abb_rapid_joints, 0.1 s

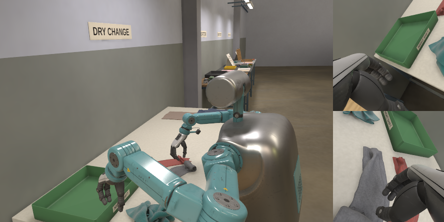R joints 78 62 -70 110 84 -66 -7, 483 -244 890, -11 -13 -99, 59 79 -16, 24, tips 15 27 124, 21 66 125, 4 67 125. L joints 88 115 -58 125 106 -67 2, 348 450 1060, -1 0 -100, -98 21 1, 50, tips 15 -15 125, 21 -79 125, 4 -79 125. Torso joints 247. Base. Camera -170 957 1539, 50 -82 -26, -86 -51 -5
T_ROB_R: MoveAbsJ [77.6,61.7,-70.4,110.1,83.8,-65.8,-7.1], vmax, fine, tool0;
T_ROB_R: g_MoveTo 24.3;
T_ROB_R: Set_thumb [15.2,27.1,123.9];
T_ROB_R: Set_index [21.2,66.3,125.2];
T_ROB_R: Set_middle [4.2,66.5,125.4];
T_ROB_L: MoveAbsJ [87.8,115.3,-58.1,125.3,106.0,-66.8,1.6], vmax, fine, tool0;
T_ROB_L: g_MoveTo 49.8;
T_ROB_L: Set_thumb [14.7,-14.5,124.7];
T_ROB_L: Set_index [20.9,-79.3,125.2];
T_ROB_L: Set_middle [4.2,-79.4,125.3];
Set_torso [247.4];
Set_base [0.0,0.0,0.0];

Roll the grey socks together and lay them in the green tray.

T_ROB_R: MoveAbsJ [72.6,69.3,-67.9,113.6,88.6,-55.4,-14.1], vmax, fine, tool0;
T_ROB_R: g_MoveTo 24.6;
T_ROB_R: Set_thumb [15.3,26.9,124.0];
T_ROB_L: MoveAbsJ [87.7,115.3,-58.1,125.3,105.9,-66.9,1.7], vmax, fine, tool0;
T_ROB_L: g_MoveTo 50.0;
T_ROB_L: Set_index [21.0,-79.4,125.2];
T_ROB_L: Set_middle [4.1,-79.1,125.6];
Set_base [0.1,-0.2,0.0];
